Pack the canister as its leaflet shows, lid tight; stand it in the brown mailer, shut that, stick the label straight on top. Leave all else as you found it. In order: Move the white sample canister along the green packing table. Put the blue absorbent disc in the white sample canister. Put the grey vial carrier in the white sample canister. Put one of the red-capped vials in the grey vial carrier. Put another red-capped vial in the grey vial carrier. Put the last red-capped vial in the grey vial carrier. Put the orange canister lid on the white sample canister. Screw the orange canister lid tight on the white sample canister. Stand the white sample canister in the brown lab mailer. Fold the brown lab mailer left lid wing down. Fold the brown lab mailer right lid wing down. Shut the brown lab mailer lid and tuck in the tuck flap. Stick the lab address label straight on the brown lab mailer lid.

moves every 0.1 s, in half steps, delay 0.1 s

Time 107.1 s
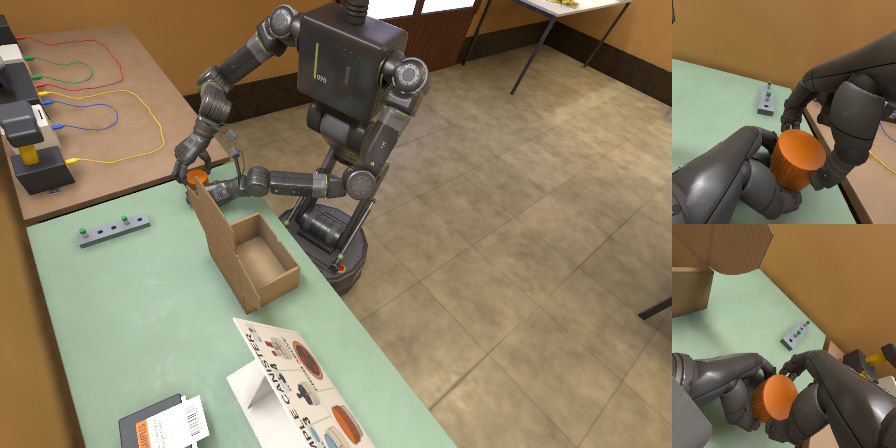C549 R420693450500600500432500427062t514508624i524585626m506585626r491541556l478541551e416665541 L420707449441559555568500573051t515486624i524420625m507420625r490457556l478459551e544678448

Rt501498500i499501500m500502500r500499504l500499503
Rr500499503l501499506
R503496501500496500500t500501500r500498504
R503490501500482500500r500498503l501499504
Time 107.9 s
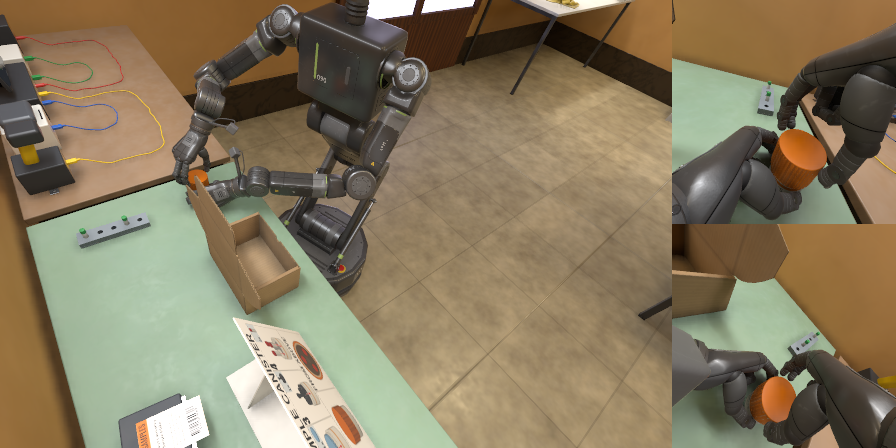C549 R420691450500600501453500412068t515505624i523588626m506589626r490539564l479539559e413661545 L420707449441559555568500573051t515486624i524420625m507420625r490457556l478459551e544678448

R503498501499392498500r500501501
R502496499499394498500r500501501
R502496499499392498500
R502496499499392498500
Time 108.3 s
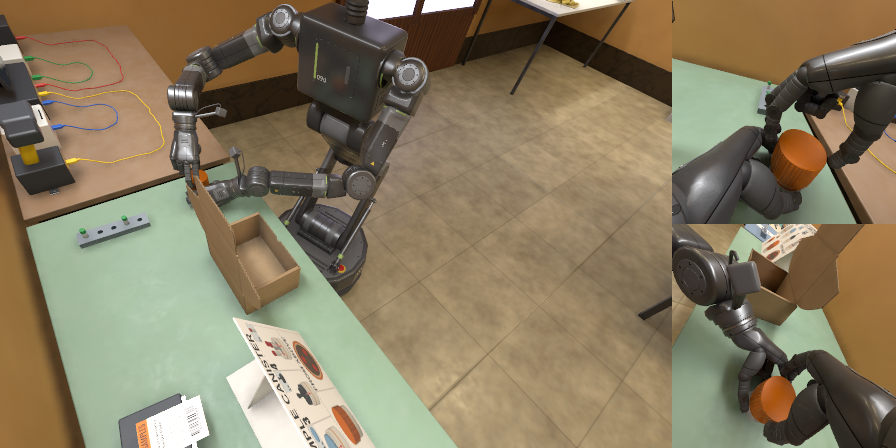C549 R419691450499600501525501403068t515505624i523588626m506589626r490540566l479539560e407653549 L420707449441559555568500573051t515486624i524420625m507420625r490457556l478459551e544678448

R504498500499390498500 Lt503473495m499513497
R504498500500388500500
R504498500500388500500
R502496499500388500500
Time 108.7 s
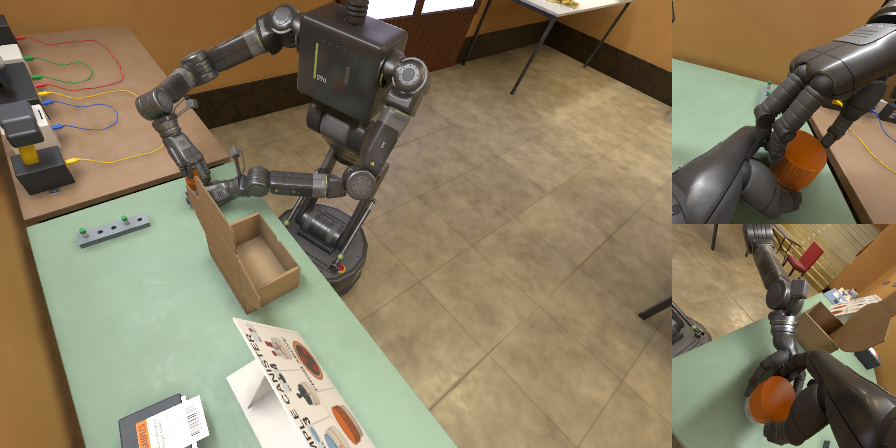C549 R419691450500600500584500446068t515505624i523588626m506589626r490540566l479539560e407650535 L420707449441559555568500573051t516486624i524420625m506420625r490457556l478459551e544678448

R503496501500396500500
R503496501500432500500
R503498501501470502500
hold
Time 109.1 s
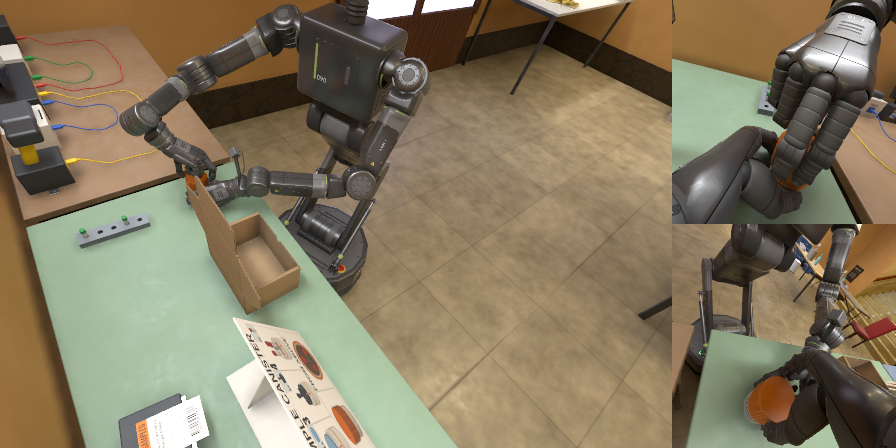C549 R420691450501600500600499510068t515505624i523588626m506589626r490540566l479539560e410646518 L420707449441559555568500573051t516486624i523420625m506420625r490457556l478459551e544678448

hold
hold
hold
hold
hold
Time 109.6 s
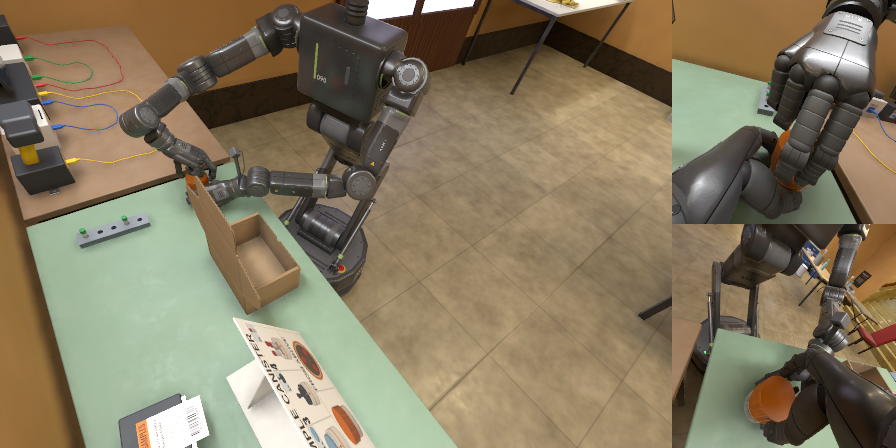C549 R420691450500600500599500512068t515505624i523588626m506589626r490540566l479539560e411646517 L420707449441559555568500573051t516486624i523420625m506420625r490457556l478459551e544678448

R503500501
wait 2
Lt501473494
hold
R503500501t500505500i500497500m501495500
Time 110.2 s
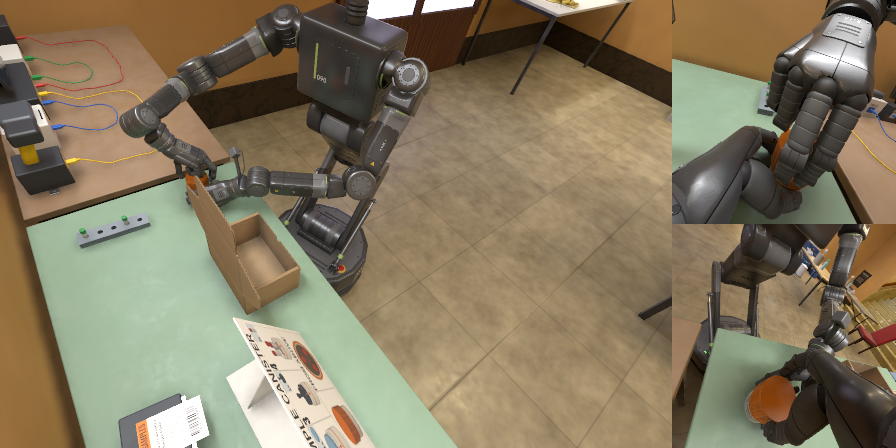C549 R420691450500600500599500512068t515505624i523588626m506589626r490540566l479539560e411646517 L420707449441559555568500573051t516486624i523420625m506420625r490457556l478459551e544678448

R501504502
R501506502t500505500i500497500m500495500
R503504501t500499500i500496500m500495500
R503500501500508500500t500499500m500499500
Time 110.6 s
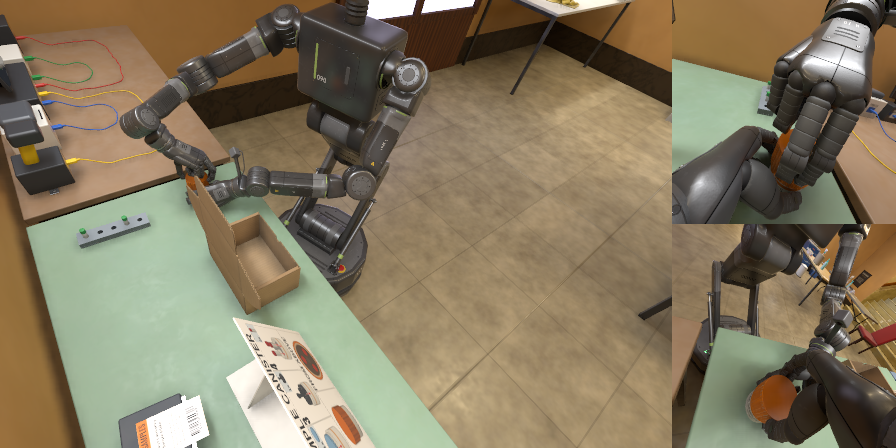C549 R419692450500600500599500512061t515509624i523585626m507585626r490540566l479539560e411646517 L420707449441559555568500573051t515486624i523420625m506420625r490457556l478459551e544678448

R503500501500522500500i500496500
R500500500498550501500t501507500i500500499m500498499
R501500502498580501500t501517499i500495499m500492498r500500498l500500498
R501498502500604500500t502526497i499490499m499487497r500500497l501500497
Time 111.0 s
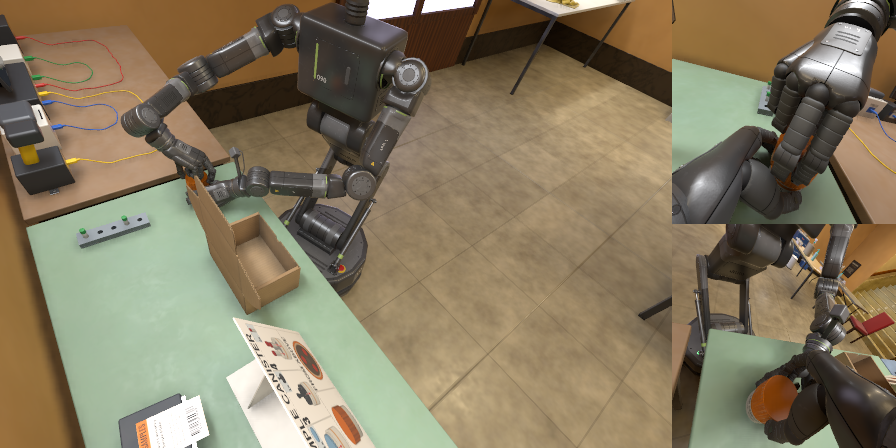C549 R420693450500600500600500496060t515508624i524583626m507584626r490540566l479539560e410648521 L420707449441559555568500573051t515486624i523420625m506420625r490457556l478459551e544678448

R503498501500612500500t501526496i499487499m499486497 L503498501
R502496499498612501500t501526496i499485499m499484497r500500497l501501497e488508596
R503496501498608501500m500484497r500500497
R504498500498608501500l500500498e506516568
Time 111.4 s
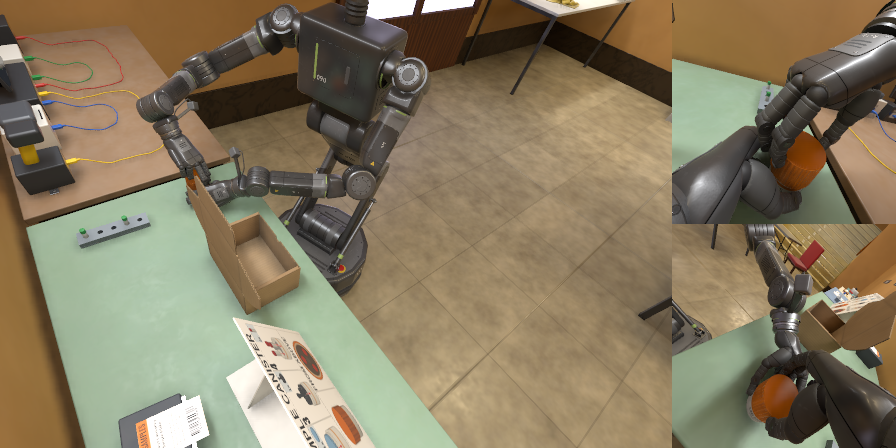C549 R419693450499600501572501431056t515511624i524582625m506583625r490540563l479539556e407652540 L420707449441559555568500573051t515486624i523420625m506420625r490457556l478459551e544678448

R504498500500606500500r500500497l500500498e518532547
R503496501499606498500
R502496499500608500500t502527495r500501497l500501498
R502496499500612500500
